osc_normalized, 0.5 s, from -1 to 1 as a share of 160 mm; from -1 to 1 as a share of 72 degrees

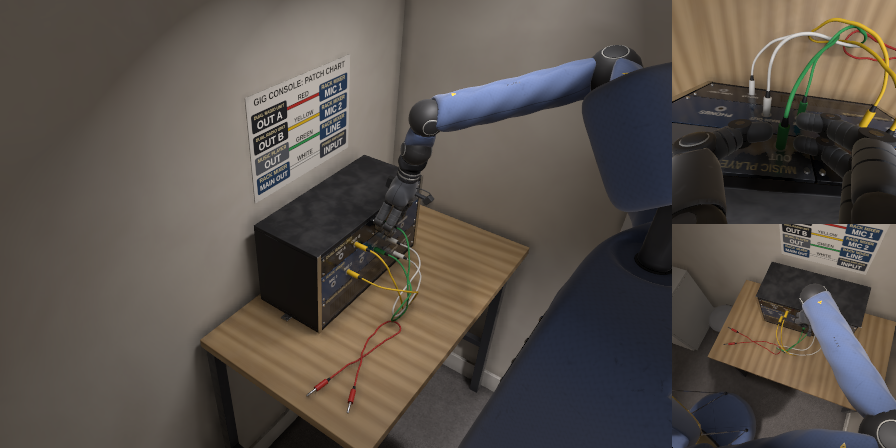R 790 -262 969, 18 8 -98, -36 93 0, 25, tips 0 -24 158, 15 23 160, -15 23 160. Base. Camera -123 597 1861, 66 -48 -58, -59 -81 1

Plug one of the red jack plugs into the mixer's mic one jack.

[-0.113, -0.004, 0.186, -0.006, -0.022, 0.014, 0.68, 0.000, 0.000, 0.000, 0.000, 0.000, 0.000, 0.000, 0.000, 0.000, 0.000, 0.000, 0.000]
